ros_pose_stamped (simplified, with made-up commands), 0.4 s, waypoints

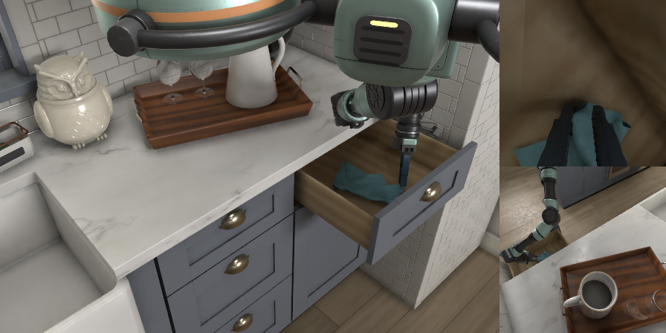R 434 -25 758, -36 -10 -93, -89 -25 38, 20. Camera -714 -56 1695, 71 33 -63, 39 -92 -4
pose: {position: {x: 0.4339, y: -0.0247, z: 0.7579}, orientation: {x: 0.781, y: -0.595, z: -0.116, w: 0.153}}
gripper: {position: 0.0198}

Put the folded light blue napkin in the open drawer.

pose: {position: {x: 0.4529, y: -0.0115, z: 0.8029}, orientation: {x: 0.753, y: -0.637, z: -0.110, w: 0.125}}
gripper: {position: 0.0000}
